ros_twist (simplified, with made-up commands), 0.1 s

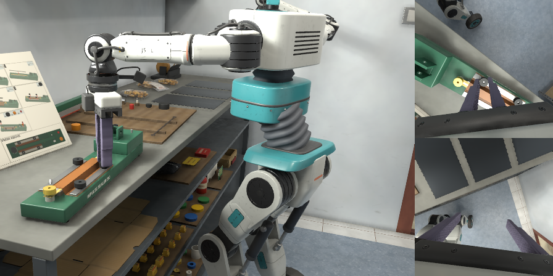R 360 -399 198, 0 0 -100, -13 -99 0, 128. L 101 645 64, 0 0 -100, -93 37 0, 23. Base. Camera -666 1231 428, 59 -75 -30, -77 -63 5

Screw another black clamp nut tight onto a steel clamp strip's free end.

right_twist: {linear: {x: 0.000, y: 0.000, z: 0.000}, angular: {x: 0.00, y: 0.00, z: 0.00}}
right_gripper: {position: 0.128}
left_twist: {linear: {x: 0.000, y: 0.000, z: 0.000}, angular: {x: 0.00, y: 0.00, z: 0.00}}
left_gripper: {position: 0.038}
cmd_vel: {linear: {x: 0.000, y: 0.000}, angular: {z: 0.00}}
